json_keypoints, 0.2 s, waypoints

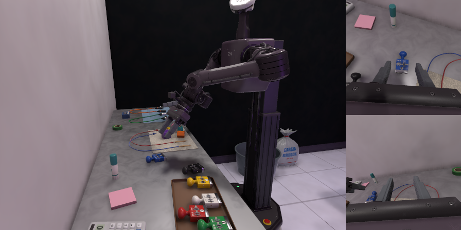R 483 4 176, 94 34 -8, 31 -92 -23, 45. L 542 290 118, 66 17 -73, 26 -97 0, 54. Camera 651 1121 435, -17 -95 -27, -98 18 -3
{"right": {"points": [370.6, -36.6, 185.8, 473.2, 33.4, 183.9, 493.2, -26.1, 169.0]}, "left": {"points": [462.9, 269.7, 206.6, 551.2, 254.3, 118.5, 532.1, 326.3, 118.2]}}

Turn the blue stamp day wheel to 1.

{"done": true}
